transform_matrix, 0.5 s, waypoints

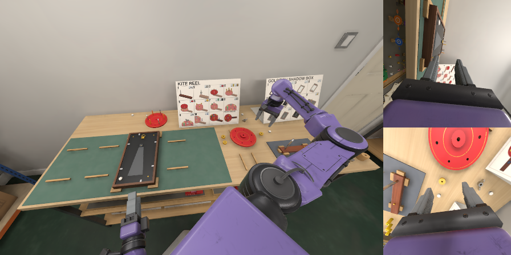R 229 -757 112, 1 2 -100, 100 1 1, 70. L 368 0 89, 90 -42 -8, 7 -3 100, 40. Base. Head -43 45. Camera 110 -56 624, 52 -48 -71, -68 -73 0
right matrix: -0.013 1.000 0.007 0.229 1.000 0.013 0.016 -0.757 0.016 0.008 -1.000 0.112; gripper: 0.070
left matrix: 0.426 0.075 0.902 0.368 0.905 -0.032 -0.425 0.000 -0.002 0.997 -0.081 0.089; gripper: 0.040
base: 0.000 0.000 0.000
head: -0.751 0.786

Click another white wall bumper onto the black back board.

right matrix: 0.158 0.987 0.010 0.183 0.987 -0.158 0.001 -0.826 0.003 0.010 -1.000 0.076
left matrix: 0.426 0.075 0.902 0.368 0.905 -0.032 -0.424 0.000 -0.003 0.997 -0.081 0.089
head: -0.750 0.786
